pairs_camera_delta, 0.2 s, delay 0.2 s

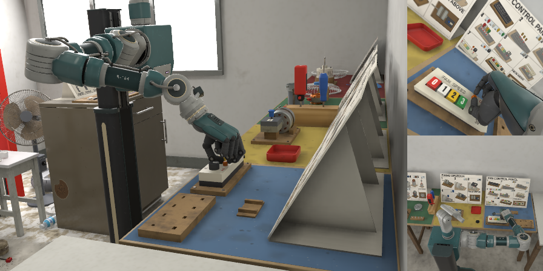R 56 73 1062, 9 96 27, 95 0 -32, 1, tips 18 34 106, 19 56 108, 7 45 63, -10 43 56, -22 41 51. Camera 383, -6 -97 -24

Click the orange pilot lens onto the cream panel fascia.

position x=-1 y=+7 z=+2 grip=-1 thumb thumb_x=+1 thumb_y=+13 thumb_z=-6 index index_x=+3 index_y=-12 index_z=-7 middle middle_x=+0 middle_y=+0 middle_z=+0 ring ring_x=+0 ring_y=+0 ring_z=+0 little little_x=+0 little_y=+1 little_z=+0
